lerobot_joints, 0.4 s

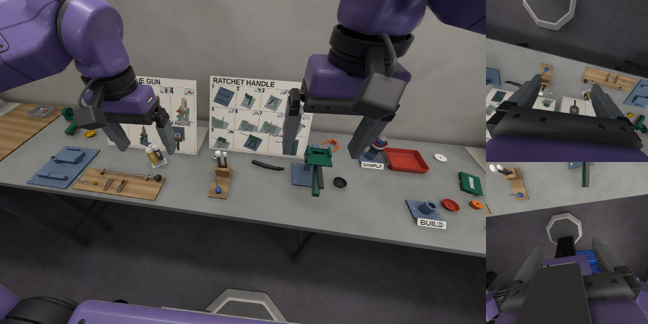R joints 151 34 74 103 100 124 -157, 346 -94 402, 0 0 -100, 0 -100 0, 94. L joints 158 54 53 114 90 120 -172, 389 234 332, 0 0 -100, 0 100 0, 94. Torso joints 655. Base. Camera 127 7 607, 65 6 -76, 9 -100 0
{"right_j1.pos": 151.5, "right_j2.pos": 34.3, "right_j3.pos": 74.1, "right_j4.pos": 103.3, "right_j5.pos": 99.7, "right_j6.pos": 123.9, "right_j7.pos": -156.7, "right_grip.pos": 100, "left_j1.pos": 158.5, "left_j2.pos": 54.4, "left_j3.pos": 52.5, "left_j4.pos": 113.6, "left_j5.pos": 89.6, "left_j6.pos": 120.3, "left_j7.pos": -172.1, "left_grip.pos": 100, "t1.pos": 655.0, "forward.pos": 0.0, "left.pos": 0.0, "turn_left.pos": 0.0}

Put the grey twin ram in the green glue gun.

{"right_j1.pos": 151.1, "right_j2.pos": 34.3, "right_j3.pos": 73.7, "right_j4.pos": 102.9, "right_j5.pos": 99.5, "right_j6.pos": 123.8, "right_j7.pos": -157.2, "right_grip.pos": 100, "left_j1.pos": 157.7, "left_j2.pos": 53.7, "left_j3.pos": 52.6, "left_j4.pos": 112.9, "left_j5.pos": 89.8, "left_j6.pos": 119.9, "left_j7.pos": -172.1, "left_grip.pos": 100, "t1.pos": 655.0, "forward.pos": 7.2, "left.pos": -0.1, "turn_left.pos": -1.3}
